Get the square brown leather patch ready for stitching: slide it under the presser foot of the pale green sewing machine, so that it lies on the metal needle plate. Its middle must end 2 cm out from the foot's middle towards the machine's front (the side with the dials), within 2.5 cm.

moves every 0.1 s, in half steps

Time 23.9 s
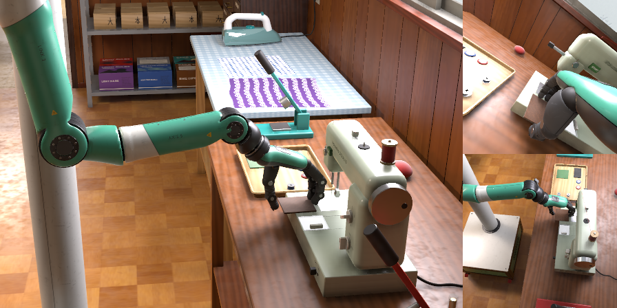C524 R538701639516599504597484518076t522511653i530605655m506608655

R498492501499500498500
R492488499499502496500
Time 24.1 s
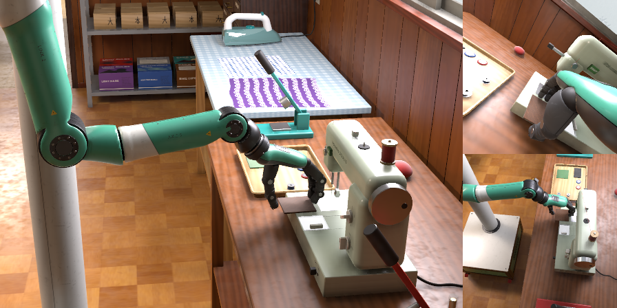C524 R538700639516599503597483518076t522510653i530606655m506607655

R462492496498506487500
R431500492494508479500
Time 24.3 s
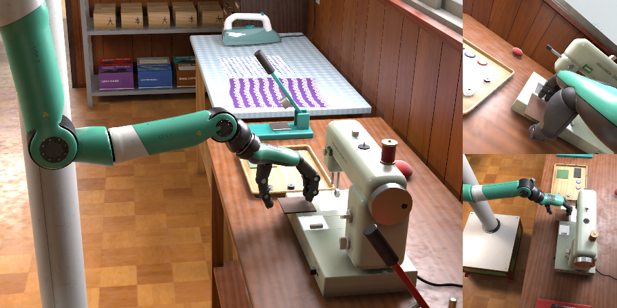C524 R532699638523597501596477516076t522510653i530606655m506606655

R411506484495508476500
R406510478496508475500
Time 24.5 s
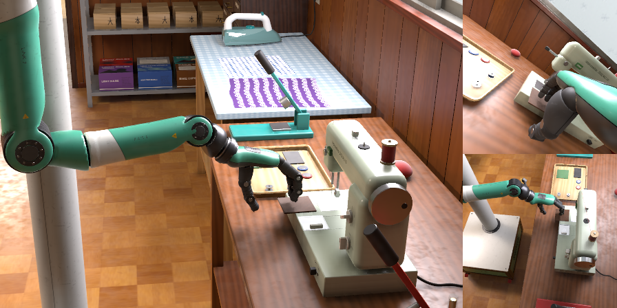C524 R523700636532595499594469513076t522510653i530606655m506606655

R417516480497506480500
R438520487498504487500
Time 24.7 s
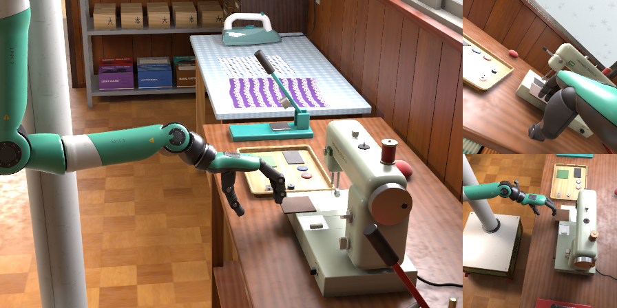C524 R515701634538592497592462511076t522510653i530606655m506606655

R468522494
R494524499
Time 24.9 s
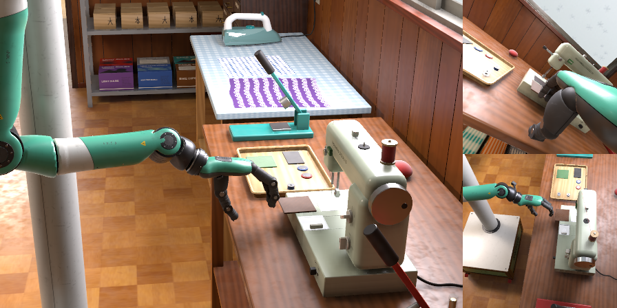C524 R512703633540592497591461511076t522510653i530606655m506606655

R517518502
R527508502
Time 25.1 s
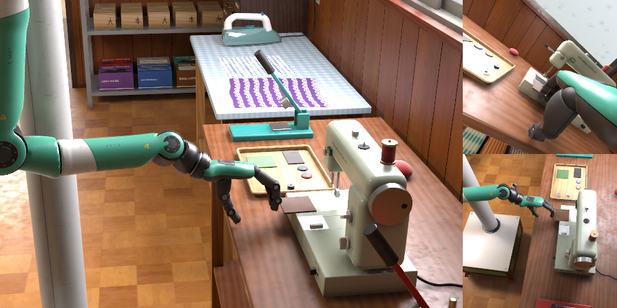C524 R515705634539592497591461511076t522510653i530606655m506606655

R533498500499492506500
R536494498499482508500
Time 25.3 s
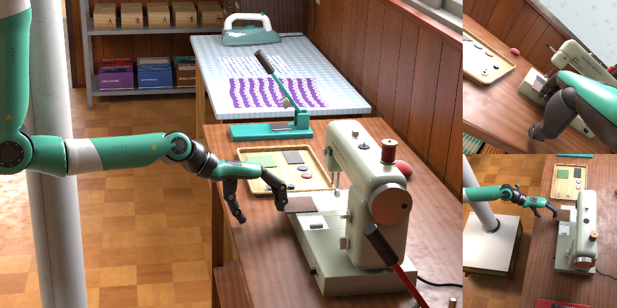C524 R517706634538593497592463513076t522510653i530606655m506606655

R532488496499480508500
R524488495498482507500
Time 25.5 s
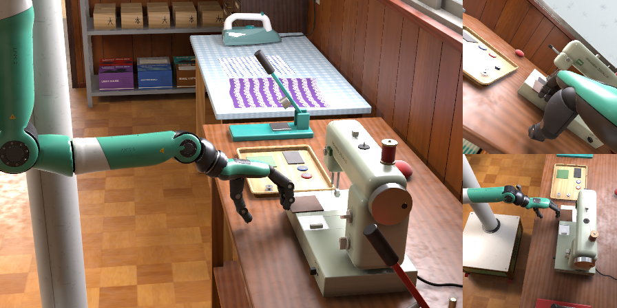C524 R521704633534594500592467522076t522510653i530606654m506606655

R529490498498488504500
R534496502500494503500
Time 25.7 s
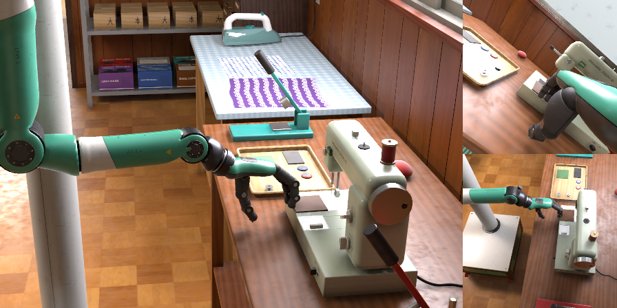C524 R525703633533594501591468526076t522510653i530606655m506606655

R536498505
R535500504
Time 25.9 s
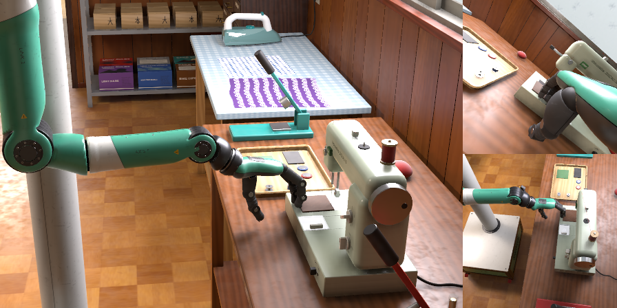C524 R529703634533595501591468527076t522510653i530606654m506606655

R536500505
R534500505
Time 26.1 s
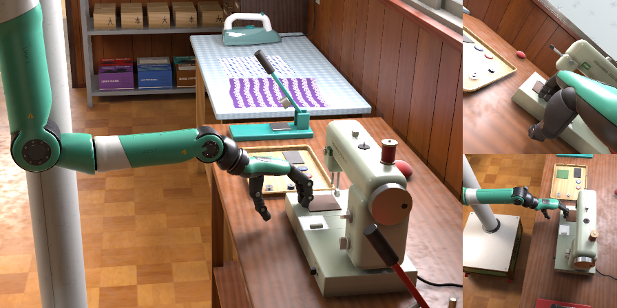C524 R533703635533595501591468527076t522510653i530606654m506606655

R525498504
R517498502
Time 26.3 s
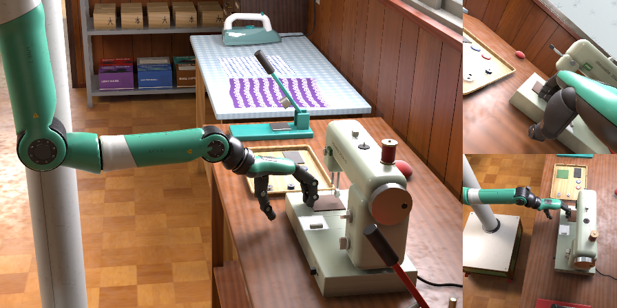C524 R535703635533595501591468527076t522510653i530606654m506606655

R508500501
hold
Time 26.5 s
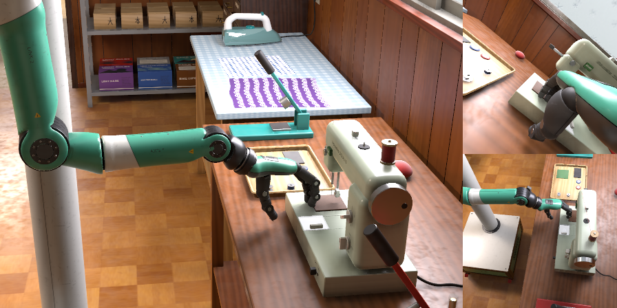C524 R536703635533595501591468527076t522510653i530606655m506606655

hold
R478490497503500500500t500498500i500503500m500503500
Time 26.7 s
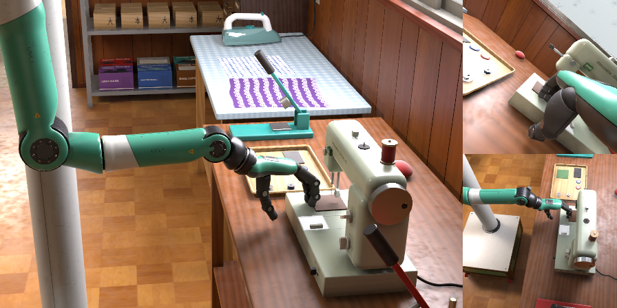C524 R536703635533595501591468526076t522510653i530606655m506606655

R451480492504500499500t500492500i500508500m500508500
R430466487504500499500t500487500i500513500m500513500
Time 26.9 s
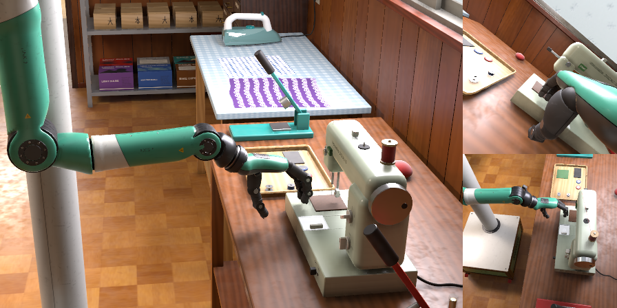C524 R529700634533594503591467526086t521505653i530611655m506611655

R420454487506502501500t500484500i500516500m500516500
R418442487507502500500t500483498i500512500m500517499
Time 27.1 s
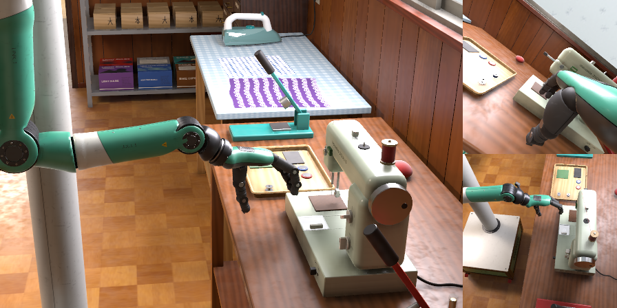C524 R520694632533594505591467524108t521494653i530623655m506622655

R425436486507502500500
R440440490506500501500i500505499m500506500
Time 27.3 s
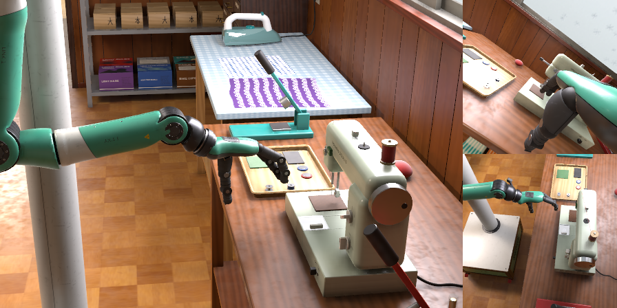C524 R512687631534594507591465523119t521487652i530626655m506630654

R458452494504500502500
R478472497
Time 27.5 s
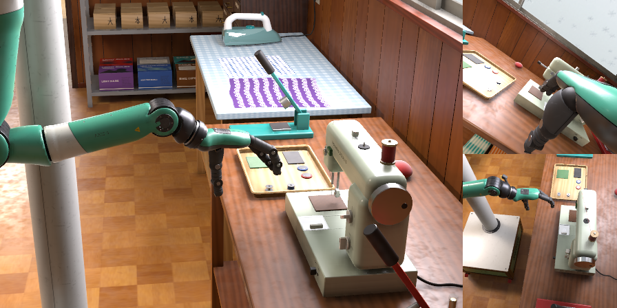C524 R508682630533594509591466523119t521486651i530629654m506631655

hold
hold
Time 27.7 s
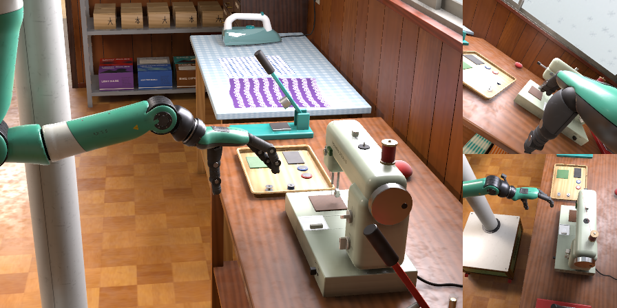C524 R508682630533594509591466523119t521486651i530630654m506631655

hold
hold
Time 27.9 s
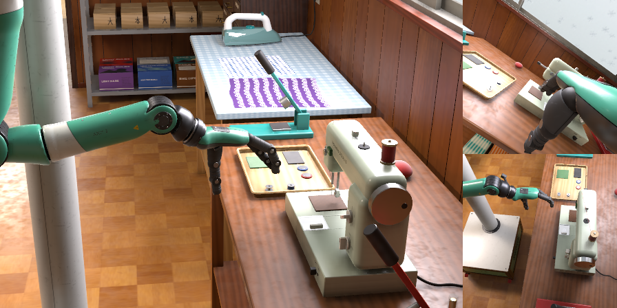C524 R508682630533594509591466523119t521486651i530630654m506631655

hold
hold
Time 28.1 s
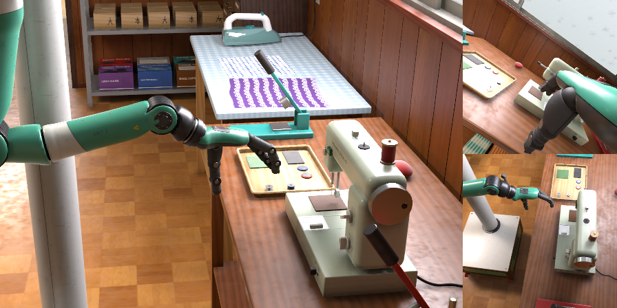C524 R508682630533594509591466523119t521486651i530630654m506631655

hold
hold
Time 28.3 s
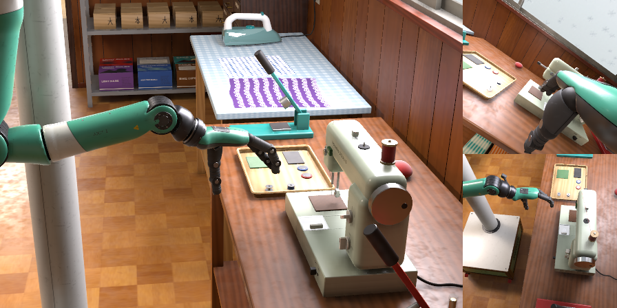C524 R508682630533594509591466523119t521486651i530630654m506631655

hold
hold
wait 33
done
